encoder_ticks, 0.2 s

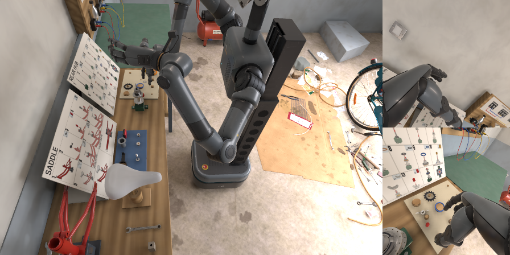R joints 135 38 -143 125 86 -44 169, 538 -115 916, 14 28 -95, 39 -89 -21, 41, tips 17 7 124, 27 85 125, 6 44 75, -13 40 67. L joints 31 58 15 115 -105 57 -96, 548 170 1321, 39 -91 -16, -92 -38 -9, 96, tips 17 13 122, 29 -106 123, 6 -107 125, -18 -107 121. Torso joints 620. Base. Camera 404 876 1754, -9 -60 -79, -100 6 7
3579,2479,424,3465,3032,1547,3974,41,17,7,124,27,85,125,6,44,75,-13,40,67,2406,2712,2217,3353,856,2693,955,96,17,13,122,29,-106,123,6,-107,125,-18,-107,121,620,0,0,2048

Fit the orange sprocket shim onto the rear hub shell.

3493,2596,452,3484,2873,1542,3956,41,17,7,124,27,86,125,6,44,75,-13,40,67,2405,2711,2217,3355,855,2693,956,96,17,13,122,29,-106,124,6,-107,125,-18,-107,121,621,0,0,2048
